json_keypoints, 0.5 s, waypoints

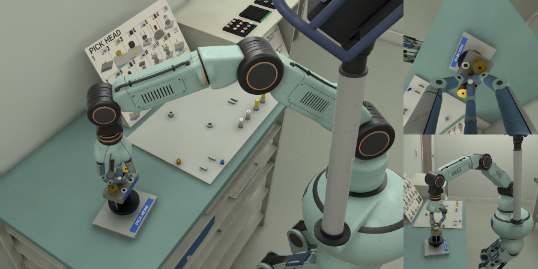R 369 504 160, -1 -1 -100, 94 34 -1, 10, tips 0 -14 146, 11 6 147, -11 7 147. Base. Camera -285 889 1041, 49 -52 -70, -72 -69 1
{"arm": {"points": [370.4, 505.5, 280.2, 355.2, 499.1, 160.4, 383.6, 509.3, 160.1], "thumb": [0.0, -13.7, 146.5], "index": [10.9, 5.9, 146.9], "middle": [-11.2, 6.5, 146.7]}, "base": [0.0, 0.0, 0.000]}

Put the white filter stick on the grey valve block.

{"arm": {"points": [370.4, 505.4, 286.3, 354.6, 498.8, 166.5, 384.3, 509.5, 166.2], "thumb": [0.0, -14.0, 146.2], "index": [11.9, 6.2, 146.5], "middle": [-12.1, 6.9, 146.2]}, "base": [0.1, -0.2, 0.000]}
